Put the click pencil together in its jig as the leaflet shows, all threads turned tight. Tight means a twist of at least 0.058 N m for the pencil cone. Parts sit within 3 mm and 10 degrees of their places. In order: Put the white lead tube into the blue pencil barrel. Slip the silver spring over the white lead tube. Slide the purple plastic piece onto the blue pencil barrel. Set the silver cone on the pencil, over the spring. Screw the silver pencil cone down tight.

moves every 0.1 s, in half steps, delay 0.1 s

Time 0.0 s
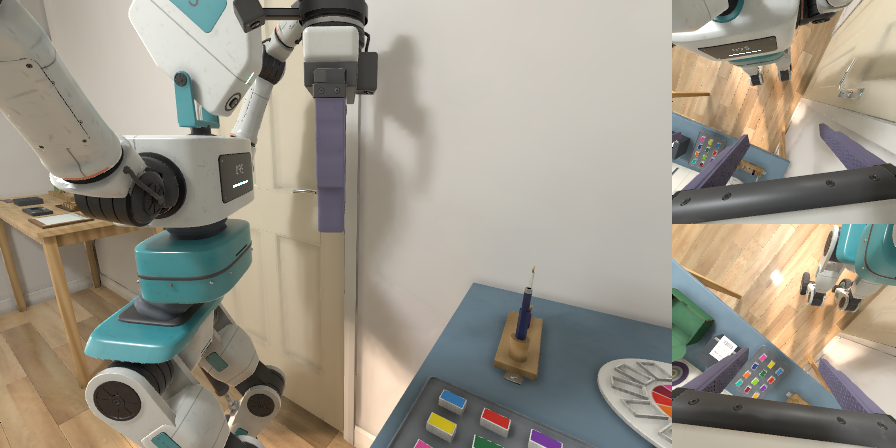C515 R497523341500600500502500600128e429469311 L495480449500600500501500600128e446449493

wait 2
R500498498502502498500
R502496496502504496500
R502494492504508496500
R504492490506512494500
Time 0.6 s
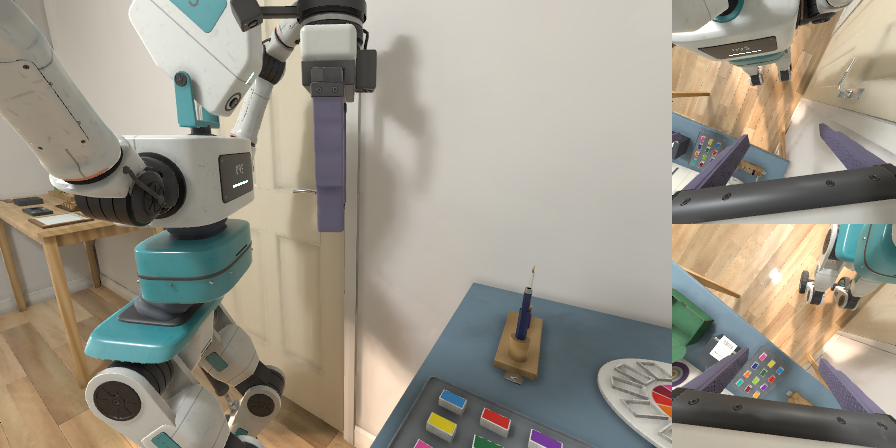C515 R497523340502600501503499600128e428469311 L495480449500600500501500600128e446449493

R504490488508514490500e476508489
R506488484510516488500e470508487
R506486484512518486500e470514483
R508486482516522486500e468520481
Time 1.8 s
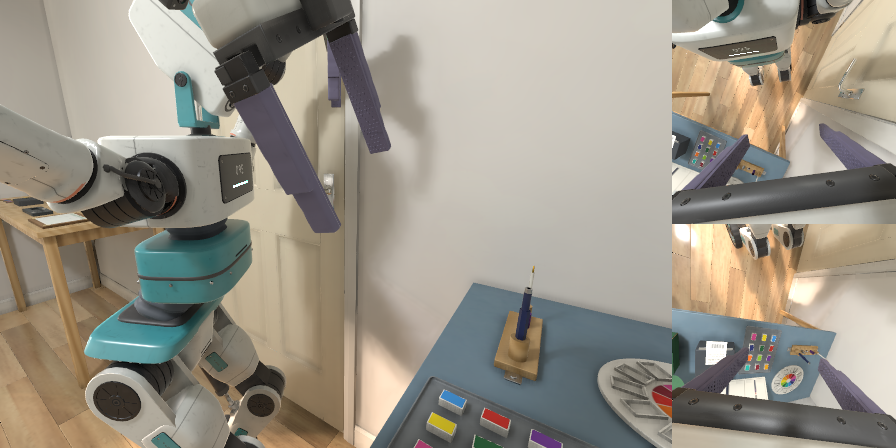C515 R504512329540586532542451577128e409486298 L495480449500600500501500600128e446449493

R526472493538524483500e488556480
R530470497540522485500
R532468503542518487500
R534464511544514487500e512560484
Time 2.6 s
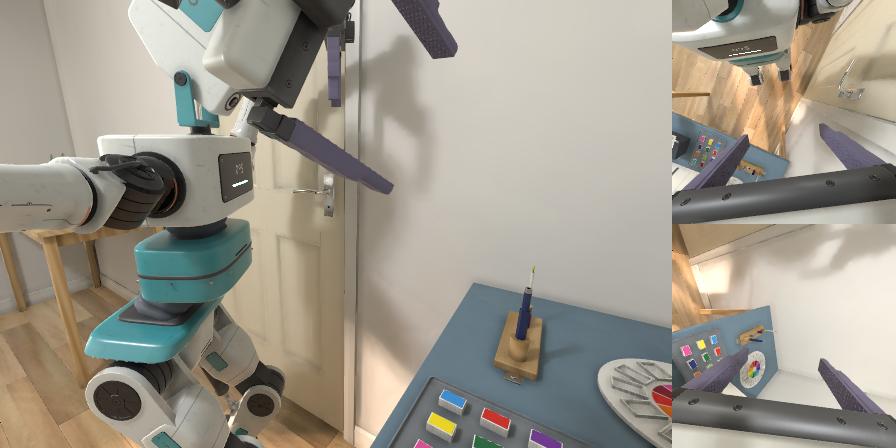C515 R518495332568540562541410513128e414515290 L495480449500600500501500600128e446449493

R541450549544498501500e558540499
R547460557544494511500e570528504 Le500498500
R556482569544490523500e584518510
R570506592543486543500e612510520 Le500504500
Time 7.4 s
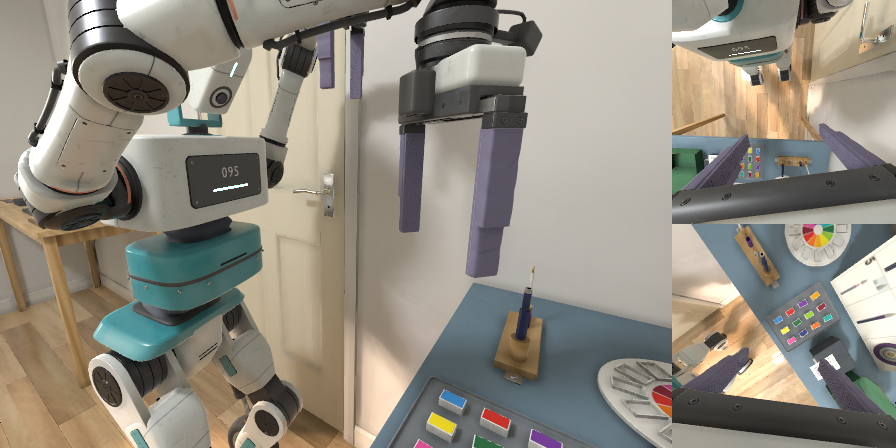C515 R528530332501600500525500403128e456484328 L501480412500600500537500593128e472449471

R502500502 L500500502 B536502566
B538503570
B538503570
L500500502 B537502568
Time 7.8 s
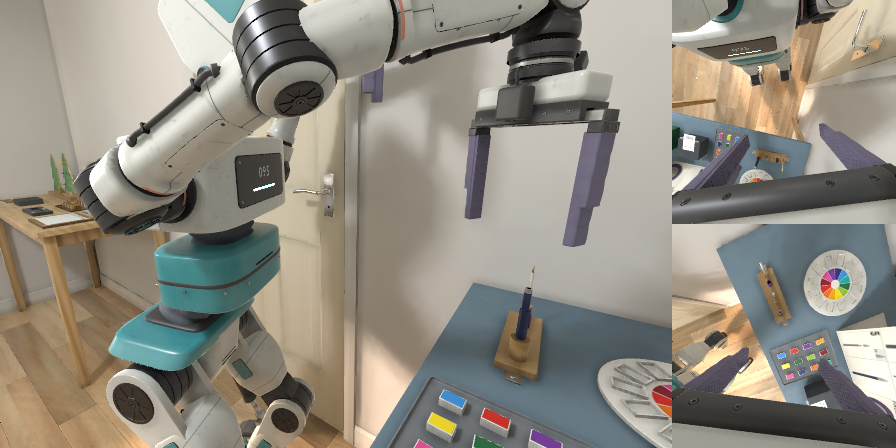C515 R560530353500600500545500411128e490484336 L517480427500600500518500598128e476449479

B534502562
B529502553
B522501541
L498498498 B515500528
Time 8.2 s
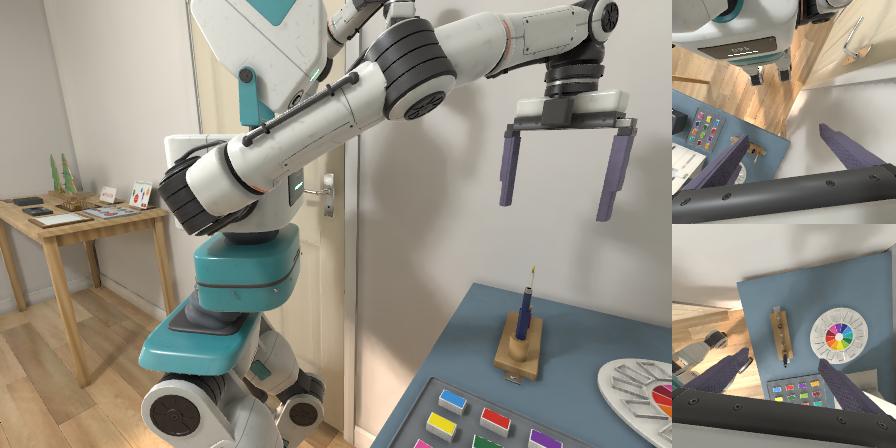C515 R588531382500600500563500422128e525484352 L531481445500600500497500600128e480449488

R498498496 B507500514
R498498494
hold
hold
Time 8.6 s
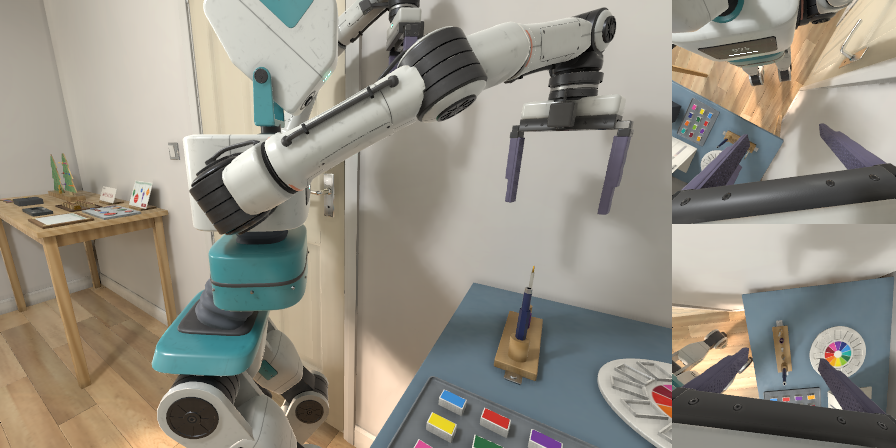C515 R592530387500600500566500425128e528484354 L533480448500600500493500600128e480449489

hold
R500502500500504500460
R500506502500526500460
R500514502500550500460
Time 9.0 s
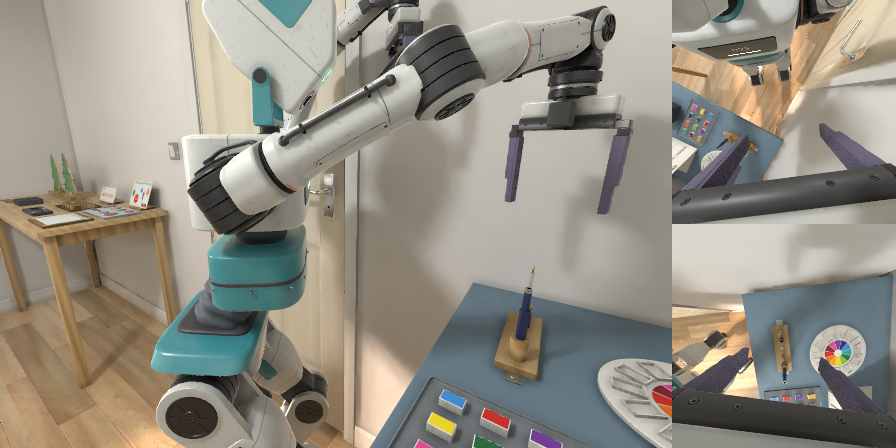C515 R591530387500600500565500424128e528484353 L532480448500600500493500600128e480449488

R500522504500574500460
R500526504500592500460
R500528504500598500460
R500530504500600500460
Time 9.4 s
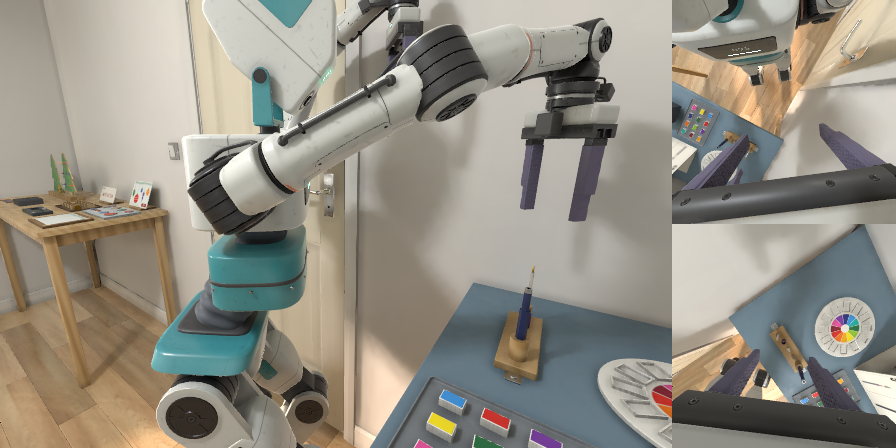C515 R591535388500600500507500400080e528484351 L532480448500600500493500600128e480449488

R500532502500600500460
R500532502500600500467e496496494
R500528502500600500500
R500524502500600500500
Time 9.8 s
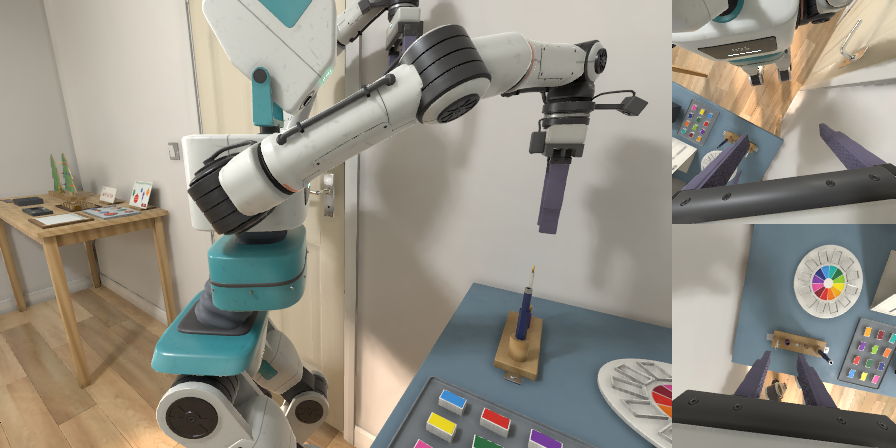C515 R591542388500600500443500418048e528484350 L532480448500600500493500600128e480449488

R500524502500600500500
R500520500500600500500
R500514500500598500500
R500508500500594500500
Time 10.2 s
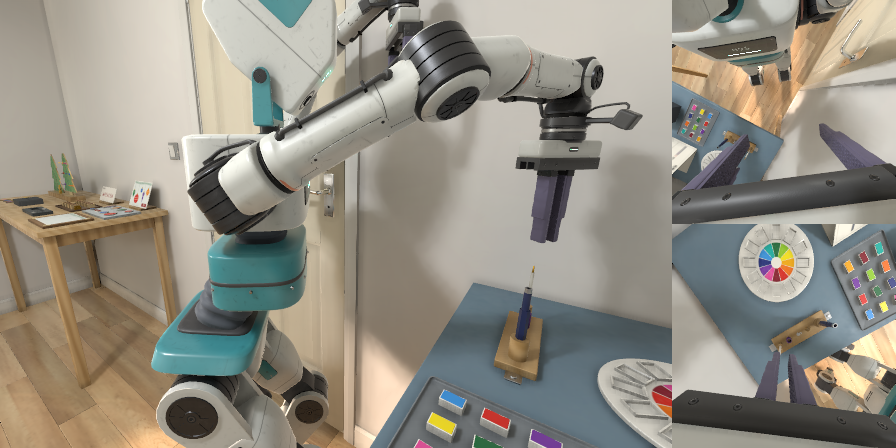C515 R591547389500600500402500481016e527484350 L532480448500600500493500600128e480449488

R500504500500572500500
R500502500500544500500
R500502500500522500500
hold
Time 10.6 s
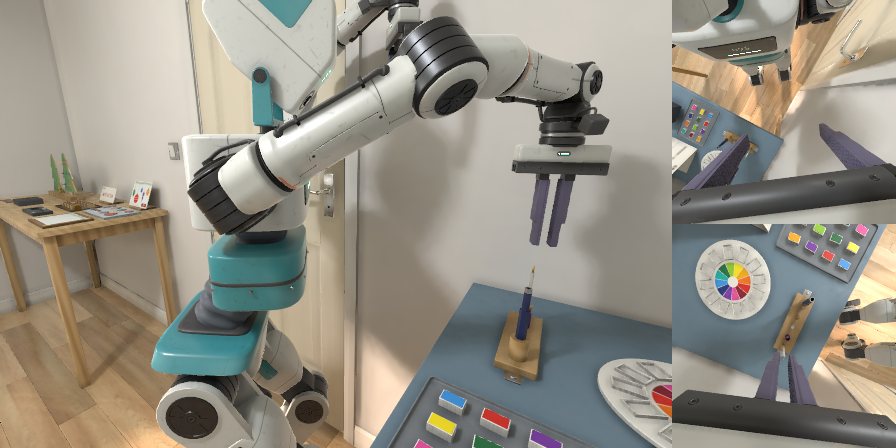C515 R591548389500600500406500535016e527483350 L532480448500600500493500600128e480449488

hold
hold
R502520510
R504540520
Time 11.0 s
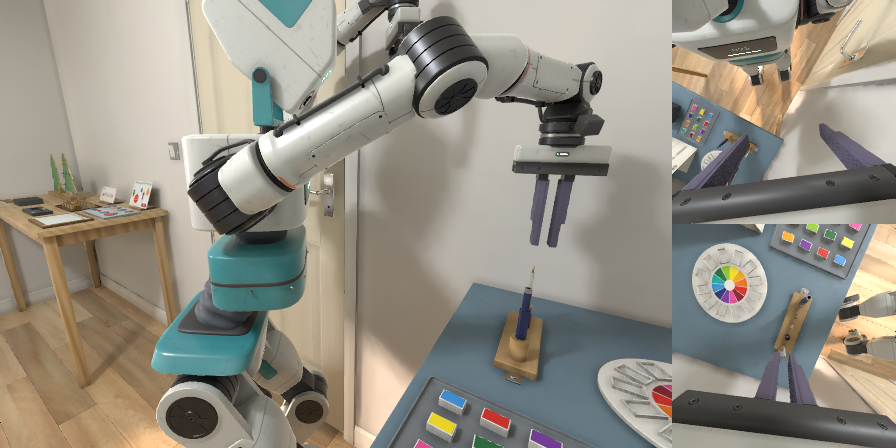C515 R591549389500600500407500538016e527483350 L532480448500600500493500600128e480449488

R504548522
R504548518e508512512
R502540510
R500528504
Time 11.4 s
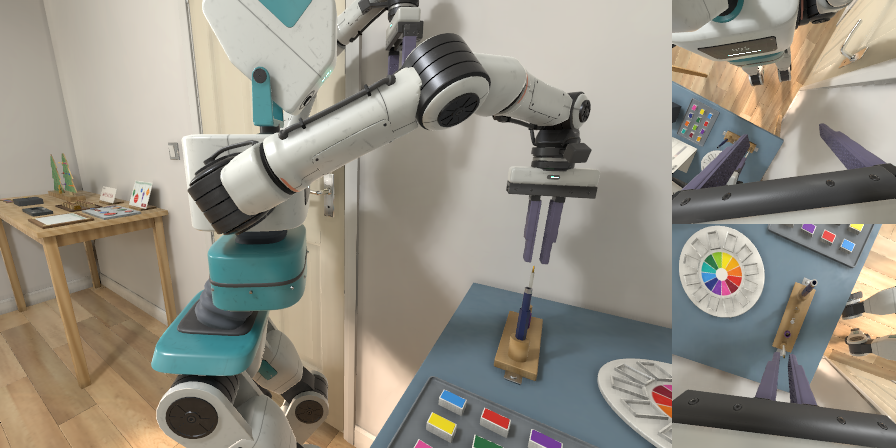C515 R592559393500600500407500538016e529486353 L532480448500600500493500600128e480449488

R500518500
R500510498
hold
hold
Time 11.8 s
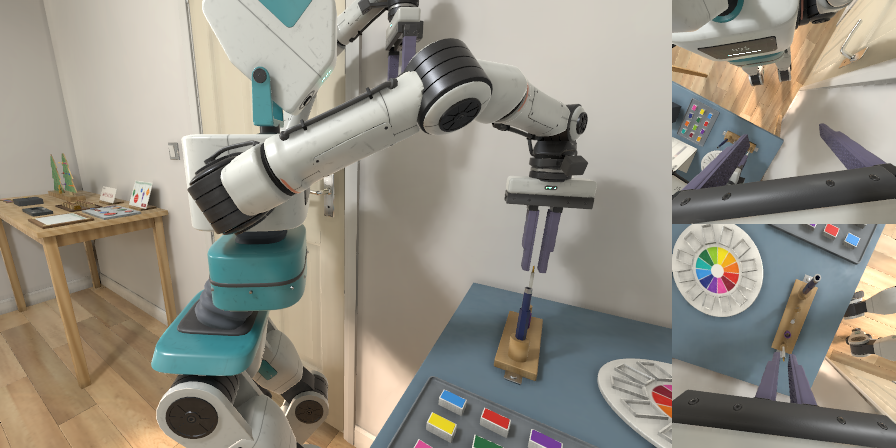C515 R592563393500600500407500538016e530487352 L532480448500600500493500600128e480449488

R500500500500498498493
hold
R500500500500500500500
R500500500500500502497
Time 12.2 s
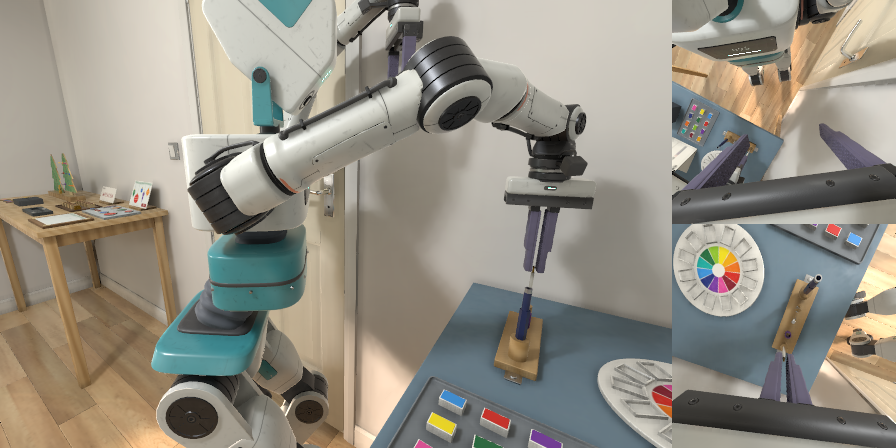C515 R592563393501600500407500537007e529487352 L532480448500600500493500600128e480449488

hold
R500500502500500500497
hold
hold
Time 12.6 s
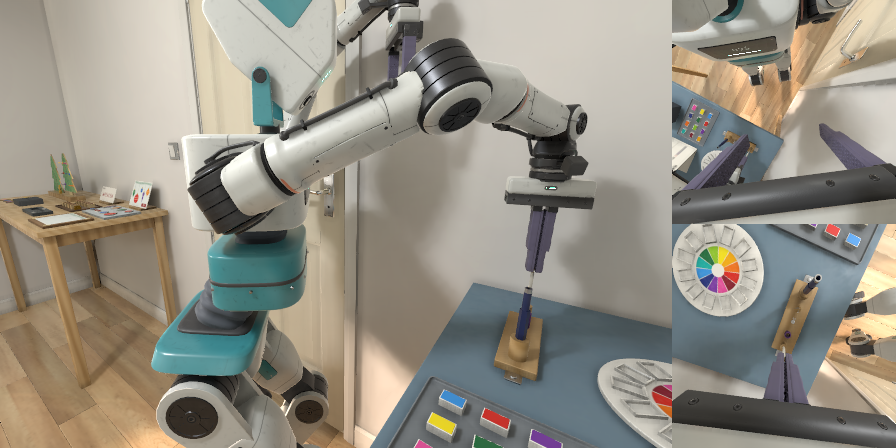C515 R592563393500600500407500537002e530488352 L532480448500600500493500600128e480449488

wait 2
R500484500
R500466500
R500448500
R500436500
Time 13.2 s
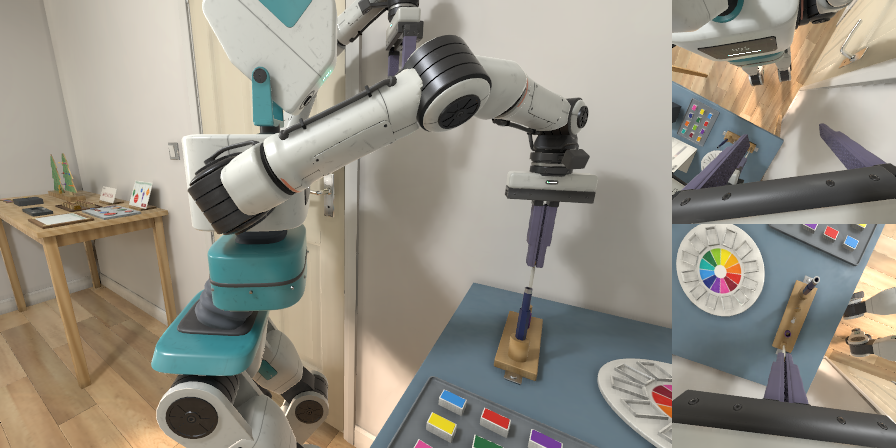C515 R592559393500600500407500537002e529486353 L532480448500600500493500600128e480449488

R500420498
R498410498
R492406490
R483410476
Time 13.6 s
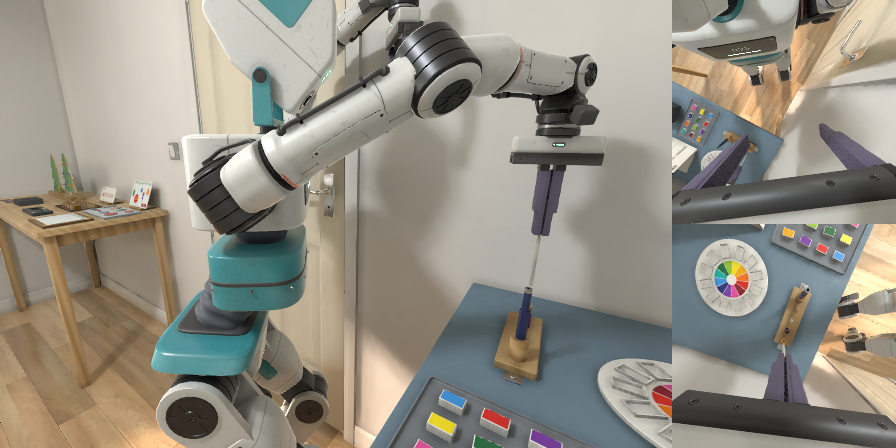C515 R592542393500600501407500537002e527482356 L532480448500600500493500600128e480449488

R467426453
R455448433
R452474425
R452494427
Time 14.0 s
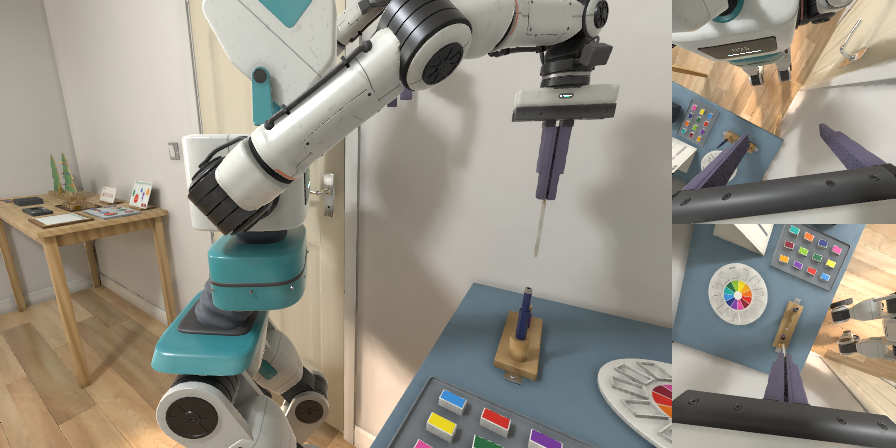C515 R584525381501600500407500537002e518472343 L532480448500600500493500600128e480449488

R457502437
R465504449e465490449
R475502463
R483502476
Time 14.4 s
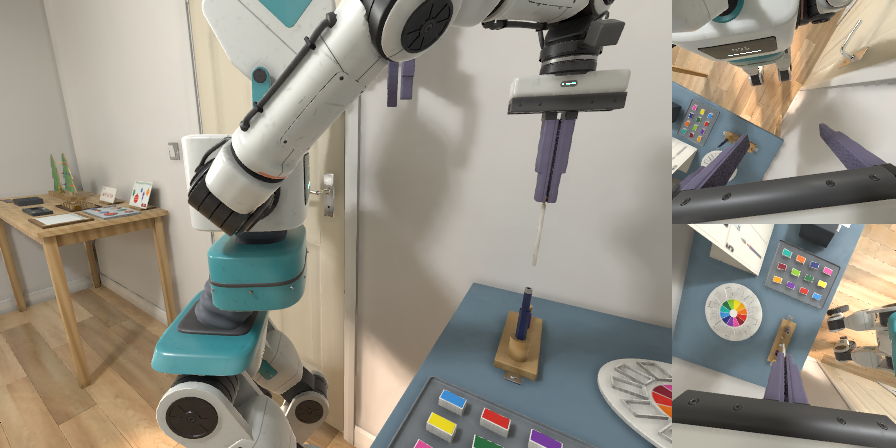C515 R576525369500600501407500537002e512470332 L532480448500600500493500600128e480449488

R488502484
R494500490
hold
hold
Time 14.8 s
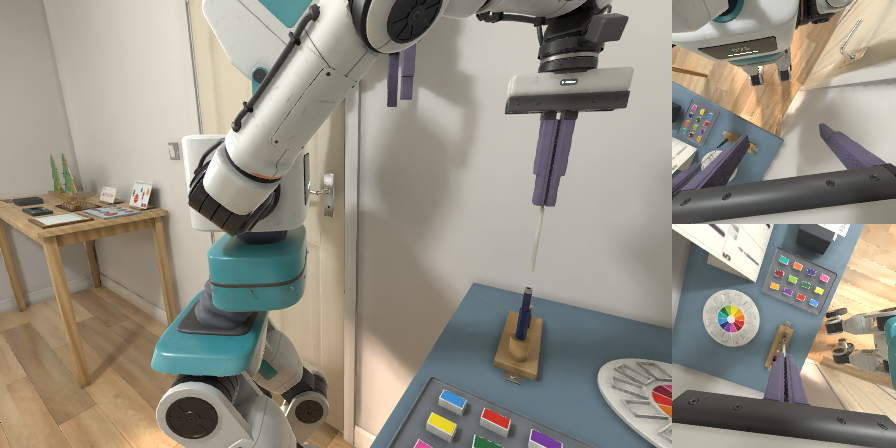C515 R573525365500600500407500537002e509470328 L532480448500600500493500600128e480449488

R500500500
hold
R500502498
R498512496
R496524494
R496526496
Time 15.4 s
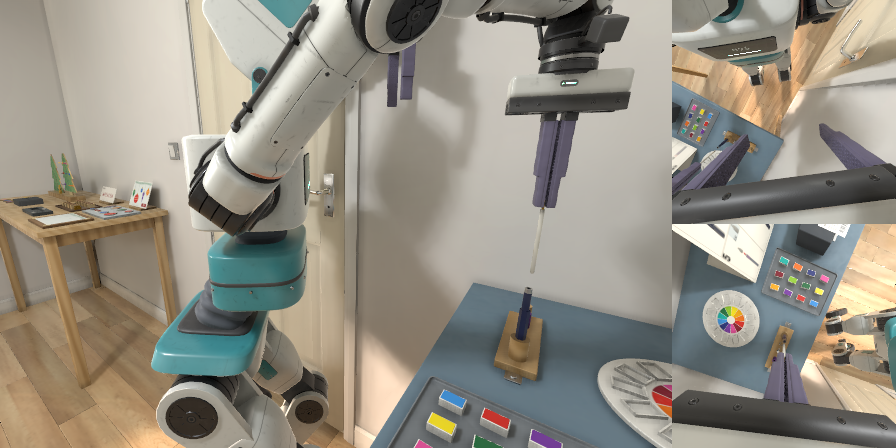C515 R573526365500600500407500537002e509470327 L532480448500600500493500600128e480449488

R498522498
R500518500
R502514500
R500508500
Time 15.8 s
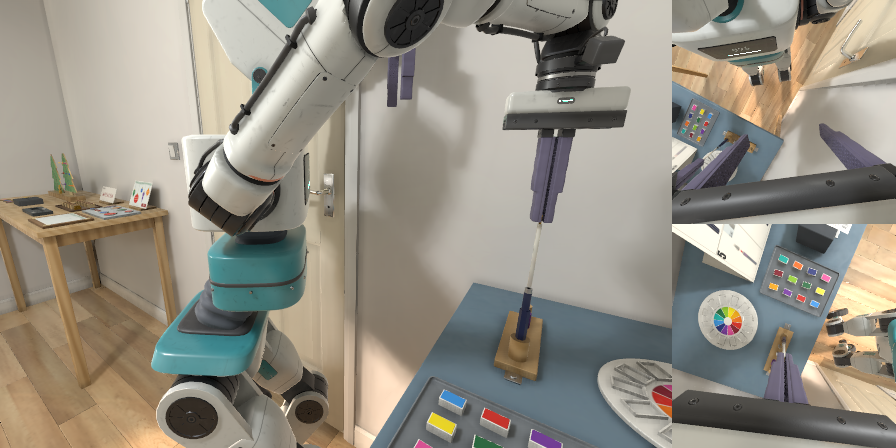C515 R572531364500600500407500537002e509472325 L532480448500600500493500600128e480449488

hold
hold
hold
R500514500
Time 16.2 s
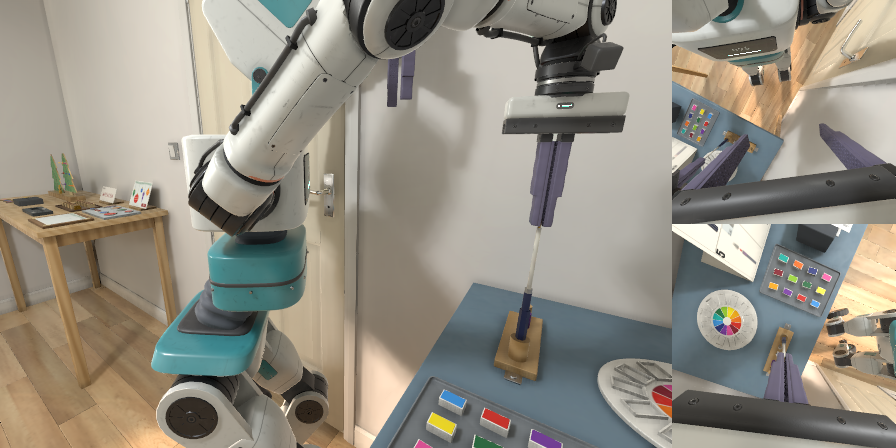C515 R572532364500600500407500537002e509472325 L532480448500600500493500600128e480449488

R500530500
R500544500e508518486
R500552500e512528480
R502558500e510528482
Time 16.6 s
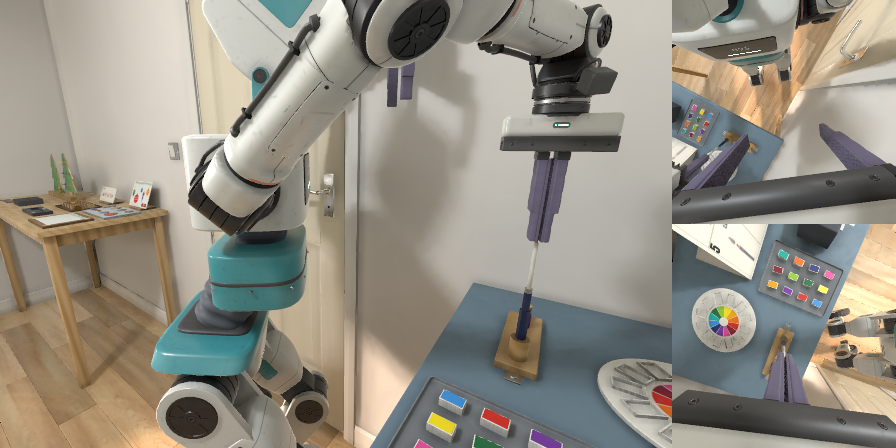C515 R572540364500600500407500537002e510474323 L532480448500600500493500600128e480449488

R500560500
R500554500
R500544500
R500534500
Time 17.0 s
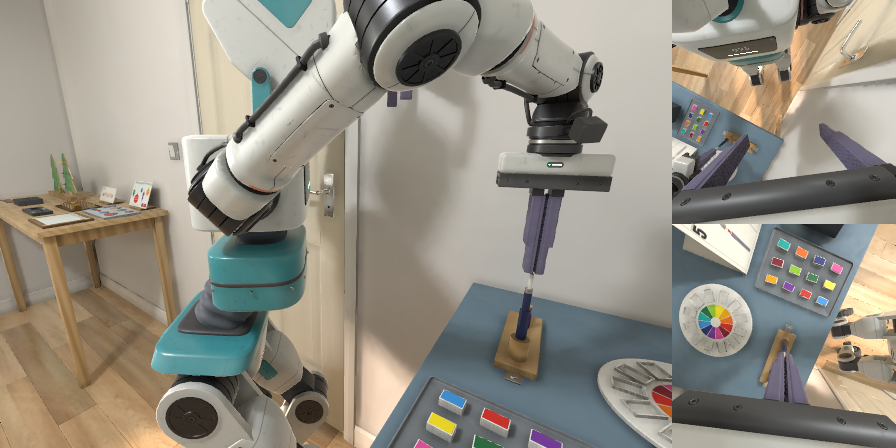C515 R573552364500600500407500537002e512479320 L532480448500600500493500600128e480449488

R500524500
R500516500
R500510500500500500514
hold
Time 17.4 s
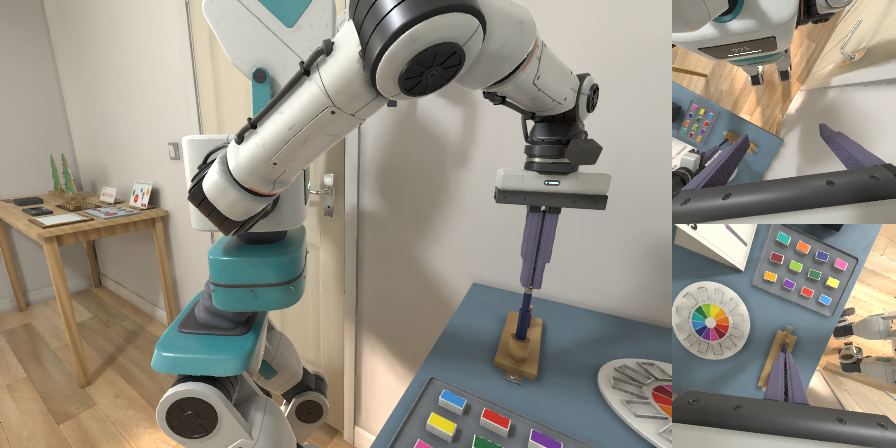C515 R573557364500600500407500537002e513482319 L532480448500600500493500600128e480449488

hold
hold
hold
hold
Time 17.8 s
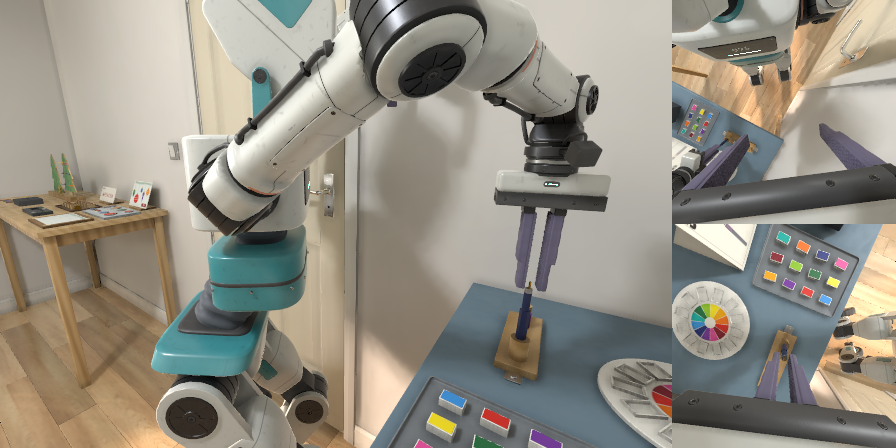C515 R573558364500600500407500537016e513482319 L532480448500600500493500600128e480449488

hold
hold
R508498516
R515498532
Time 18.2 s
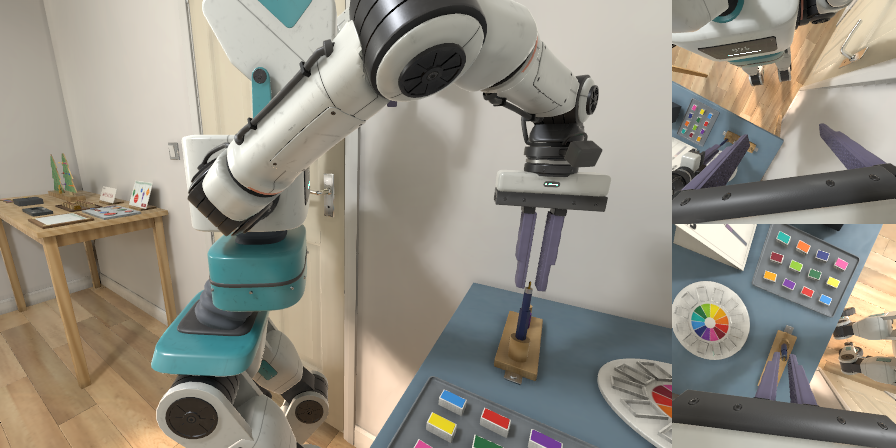C515 R573557364500600500407500537016e513482319 L532480448500600500493500600128e480449488

R519516542
R523538541
R521554530500504500500
R518562518500508498500
